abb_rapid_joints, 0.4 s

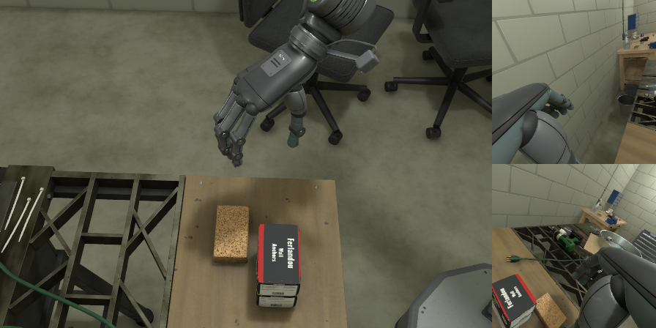R joints -23 85 123 37 -41 71, 470 -568 234, 16 13 -98, 94 -32 12, 86, tips 17 5 148, 25 109 149, 5 109 149, -15 109 145, -33 111 128. L joints 49 -11 114 -5 -108 28, 685 13 421, 20 -36 -91, -98 -10 -17, 114, tips 18 13 147, 25 -124 148, 5 -124 149, -15 -125 145, -33 -123 122. Torso joints 918. Camera 838 -229 870, -41 -43 -81, -73 68 1
T_ROB_R: MoveAbsJ [-22.9,85.1,123.2,37.1,-40.8,70.8], vmax, fine, tool0;
T_ROB_R: g_MoveTo 85.6;
T_ROB_R: Set_thumb [17.5,5.2,148.2];
T_ROB_R: Set_index [25.0,108.6,149.2];
T_ROB_R: Set_middle [4.8,108.6,149.1];
T_ROB_R: Set_ring [-14.8,109.4,144.7];
T_ROB_R: Set_little [-33.3,111.2,128.2];
T_ROB_L: MoveAbsJ [48.5,-10.9,114.3,-4.6,-108.5,27.5], vmax, fine, tool0;
T_ROB_L: g_MoveTo 114.2;
T_ROB_L: Set_thumb [17.9,12.6,147.0];
T_ROB_L: Set_index [25.1,-124.1,148.4];
T_ROB_L: Set_middle [4.7,-124.5,149.1];
T_ROB_L: Set_ring [-14.9,-125.3,144.7];
T_ROB_L: Set_little [-33.4,-123.0,122.4];
Set_torso [918.5];

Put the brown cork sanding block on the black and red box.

T_ROB_R: MoveAbsJ [-21.3,69.4,110.2,30.2,-35.7,72.3], vmax, fine, tool0;
T_ROB_R: g_MoveTo 87.8;
T_ROB_R: Set_thumb [18.0,3.1,148.0];
T_ROB_R: Set_index [24.9,107.7,149.1];
T_ROB_R: Set_middle [4.8,108.5,149.1];
T_ROB_R: Set_ring [-14.8,109.2,144.7];
T_ROB_R: Set_little [-33.3,111.3,128.4];
